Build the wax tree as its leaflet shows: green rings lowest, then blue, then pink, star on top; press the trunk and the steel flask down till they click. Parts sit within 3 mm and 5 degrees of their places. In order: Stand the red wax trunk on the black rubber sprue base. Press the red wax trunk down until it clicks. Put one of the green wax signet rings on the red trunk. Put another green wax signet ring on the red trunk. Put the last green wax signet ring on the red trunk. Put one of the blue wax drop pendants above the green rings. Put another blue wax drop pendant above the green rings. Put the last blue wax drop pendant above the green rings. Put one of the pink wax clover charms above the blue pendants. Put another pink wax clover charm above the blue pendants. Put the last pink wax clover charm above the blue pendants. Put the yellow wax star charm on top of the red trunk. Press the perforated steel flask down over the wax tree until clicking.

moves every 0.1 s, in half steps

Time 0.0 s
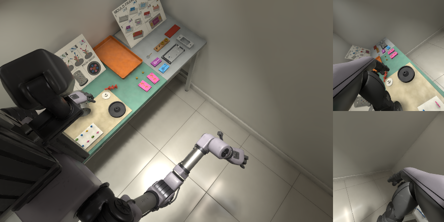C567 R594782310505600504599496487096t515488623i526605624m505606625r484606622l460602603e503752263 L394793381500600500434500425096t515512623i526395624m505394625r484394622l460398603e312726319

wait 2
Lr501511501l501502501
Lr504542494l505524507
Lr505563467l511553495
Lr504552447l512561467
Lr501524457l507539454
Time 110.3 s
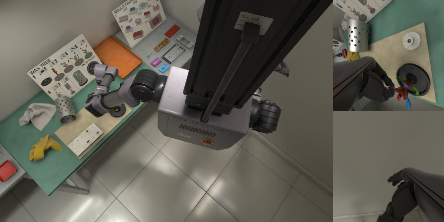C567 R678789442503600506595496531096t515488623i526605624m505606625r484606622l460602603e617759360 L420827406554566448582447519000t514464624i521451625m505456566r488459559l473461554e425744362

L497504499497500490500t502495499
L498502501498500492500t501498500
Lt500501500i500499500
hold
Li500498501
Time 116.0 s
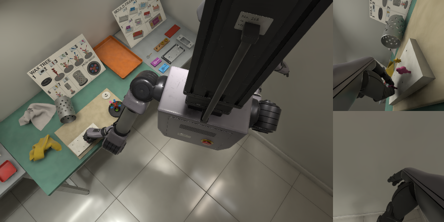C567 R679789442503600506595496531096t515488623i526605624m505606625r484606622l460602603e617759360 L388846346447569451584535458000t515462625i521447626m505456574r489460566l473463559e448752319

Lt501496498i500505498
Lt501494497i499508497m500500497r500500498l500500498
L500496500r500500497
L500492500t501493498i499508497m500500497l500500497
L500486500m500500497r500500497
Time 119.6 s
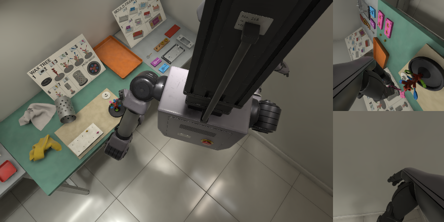C567 R678789442503600506595496531096t515488623i526605624m505606625r484606622l460602603e617759360 L435820408414550511471470409000t515461624i521448626m505456566r488459559l472461553e452750312

L508526523483532502500
L502516512491520500500
hold
L500502500499500498500
hold
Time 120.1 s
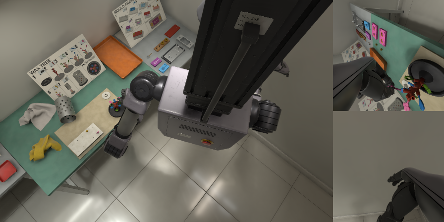C567 R679789442503600506595496531096t515488623i526605624m505606625r484606622l460602603e617759360 L436824411416550520458463417000t515461624i521448626m505456566r488459559l472461553e451751314

L500500500
hold
L497500499495500496500
L496502500493500492500
L495504498494500494500
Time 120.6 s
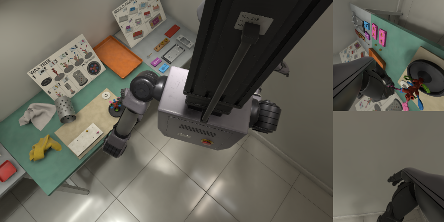C567 R679789442503600506595496531096t515488623i526605624m505606625r484606622l460602603e617759360 L436824411417553519457462418000t515461624i521448626m505456566r488459559l472461553e450750315

L497506495
L496506493
L494506494
L495506496
L495506496
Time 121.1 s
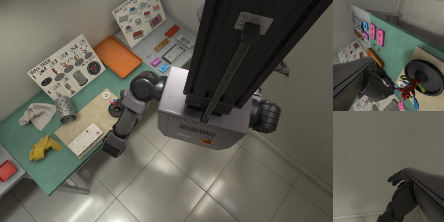C567 R679789442503600506595496531096t515488623i526605624m505606625r484606622l460602603e617759360 L435826410418554518457462418000t515461624i521448626m505456566r488459559l472461553e449750314

L495504496
L496504497
hold
hold
hold
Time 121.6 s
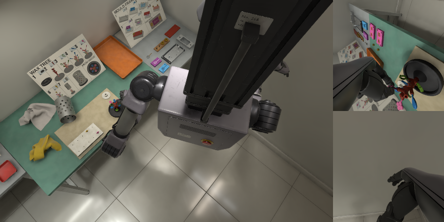C567 R679789442503600506595496531096t515488623i526605624m505606625r484606622l460602603e617759360 L434827409418554518457462418000t514461624i521448626m505456566r488459559l472461553e448750314

L500500500494502501500
L501502502488504504500t502494498i499505498
Lt501498500i500502500
Lt500501500i500499500
hold
